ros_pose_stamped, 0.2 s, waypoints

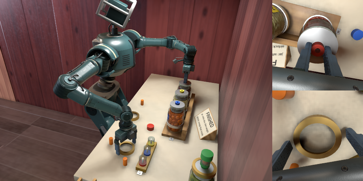R 276 -419 20, 1 0 -100, 39 92 0, 108. L 482 131 200, 0 0 -100, 0 100 0, 25. Base. Camera 595 -1185 791, -29 83 -47, 94 34 2
right_pose: {position: {x: 0.2755, y: -0.4189, z: 0.0200}, orientation: {x: 0.199, y: 0.980, z: 0.001, w: 0.003}}
right_gripper: {position: 0.1081}
left_pose: {position: {x: 0.4824, y: 0.1313, z: 0.1998}, orientation: {x: 0.002, y: -1.000, z: 0.002, w: 0.002}}
left_gripper: {position: 0.0246}
base: {forward: 0.0000, left: 0.0000, turn_left: 0.000}

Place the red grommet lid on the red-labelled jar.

right_pose: {position: {x: 0.2757, y: -0.4191, z: 0.0154}, orientation: {x: 0.199, y: 0.980, z: 0.001, w: 0.004}}
left_gripper: {position: 0.0225}
